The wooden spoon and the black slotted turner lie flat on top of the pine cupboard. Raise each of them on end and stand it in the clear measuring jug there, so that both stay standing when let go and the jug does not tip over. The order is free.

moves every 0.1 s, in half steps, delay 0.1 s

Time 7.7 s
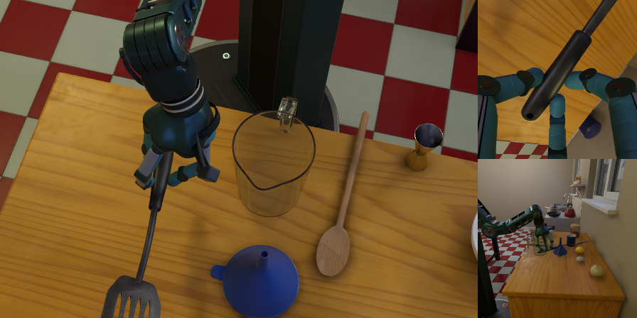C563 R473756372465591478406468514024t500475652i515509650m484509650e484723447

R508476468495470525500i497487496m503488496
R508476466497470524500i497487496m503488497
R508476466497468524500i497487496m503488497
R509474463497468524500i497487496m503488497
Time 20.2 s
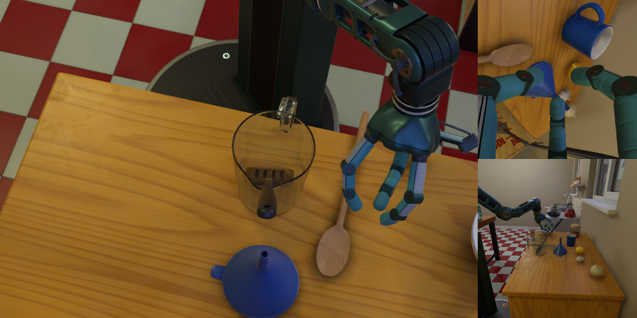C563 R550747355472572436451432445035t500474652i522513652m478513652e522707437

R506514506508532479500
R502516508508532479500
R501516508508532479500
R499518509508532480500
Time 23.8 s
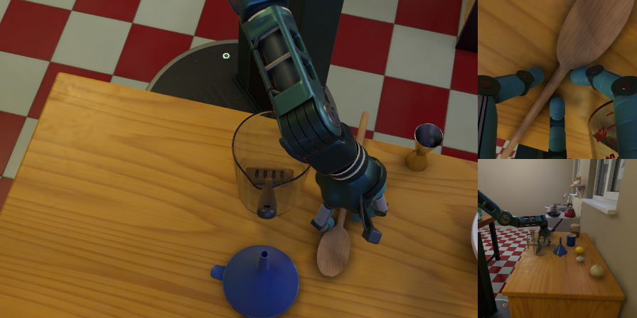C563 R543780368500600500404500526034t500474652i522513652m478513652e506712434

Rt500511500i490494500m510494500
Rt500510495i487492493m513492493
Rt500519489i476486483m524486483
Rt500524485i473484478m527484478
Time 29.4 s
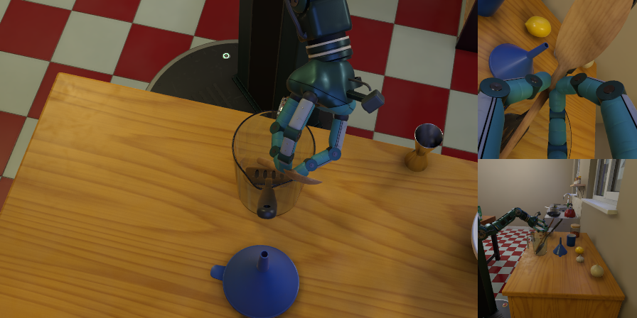C563 R519738366458542419411465528004t500484651i506504648m494504648e498731471

R499514503
R500506500
hold
hold
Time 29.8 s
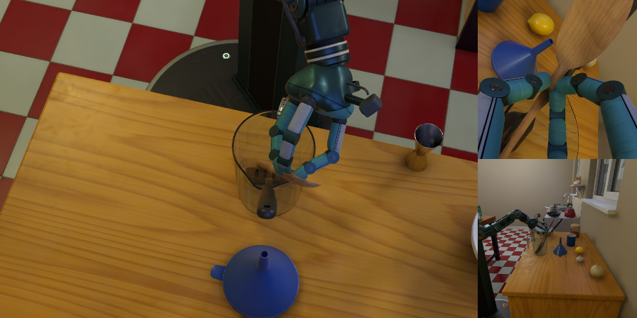C563 R519741366458542419411465528004t500484651i506504648m494504648e497732473

Ri477487480
Rt500519489i485491488m515491488
Rt500503497i502501499m499501499
Rt500492501i515508504m486508504
Rt500491501i517510505m483510505
Rt500491502i516509505m483510505
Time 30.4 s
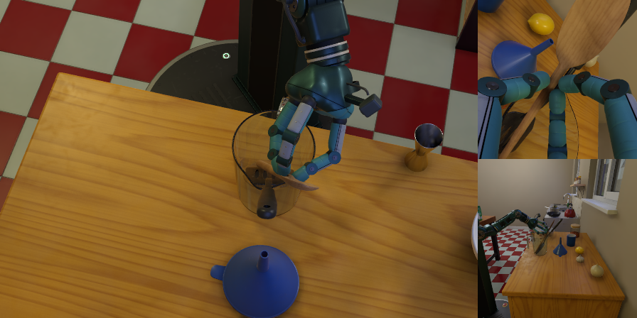C563 R519741366458542419411465528016t500480651i513507649m487507650e497732472

Rt500496501i507504502m493504502
Ri501501500
R501498504m501499500
R507488515t500501500
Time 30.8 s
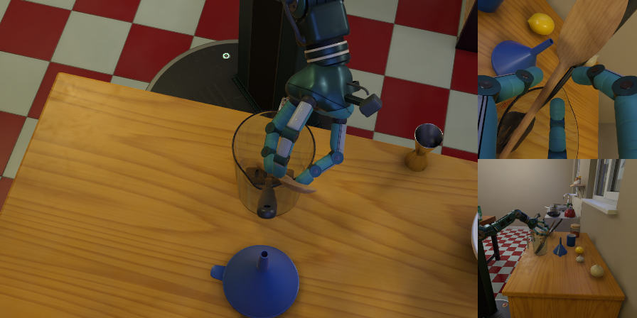C563 R519741366458542419411465528037t500473653i523513652m477513653e497732472

R514476531
R524460547
R529448556504502499500t500497500i502501500m498501500
R529436549515502493500t500492500i507504500m493504500
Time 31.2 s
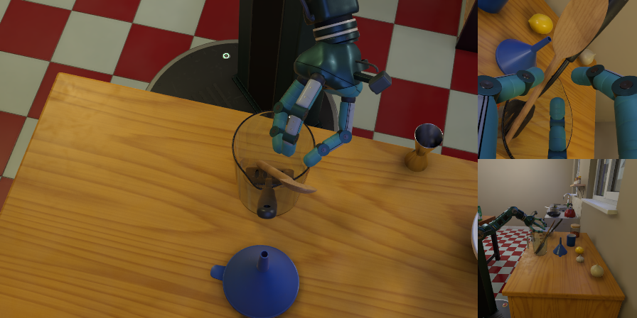C563 R523735374459542419411465528035t500474653i523513652m477513653e497732475

R523428539525500487500t500487500i511507501m489507500
R518430528527500485500t500484499i515508500m485508499
R512440523525500487500t500483500i516509500m484509500
R508454518520500491500t500485500i514508500m486508500
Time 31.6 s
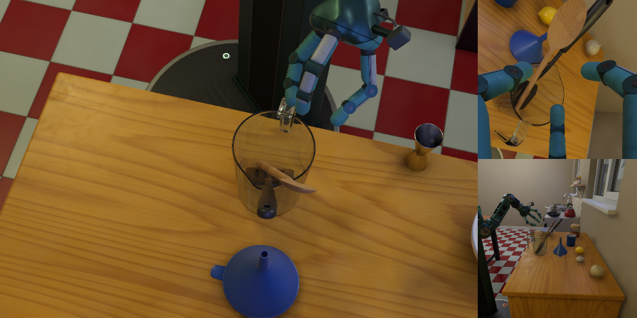C563 R527722382463558427408468522065t500459652i535520653m465520653e504730468

R507466515515500493500t500490500
R504482507
hold
hold
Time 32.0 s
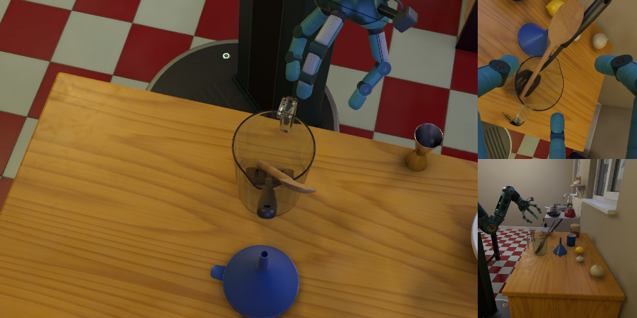C563 R529716385465565432407470519090t500446653i546527653m454527653e509726460

hold
R500500500
hold
hold
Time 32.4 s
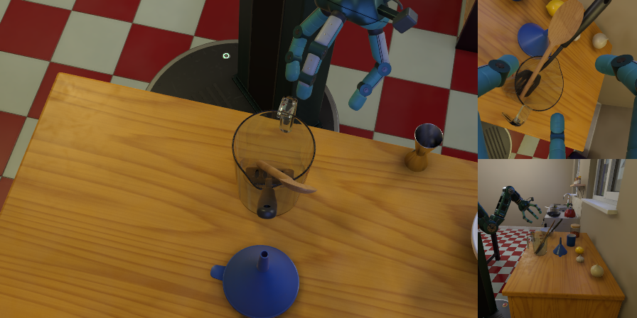C563 R529716384465565433407470520090t500446652i546527653m454527653e509726459

hold
hold
hold
hold
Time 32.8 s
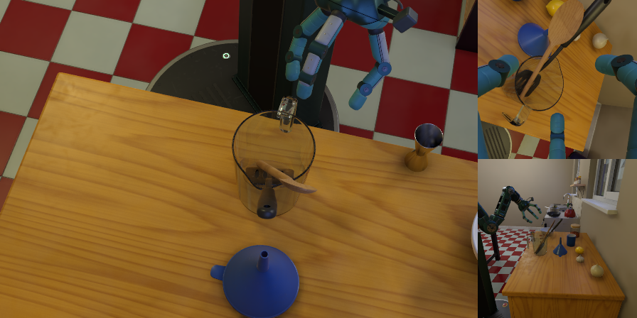C563 R529716385465565433407470520090t500446652i546527653m454527653e509726460

done
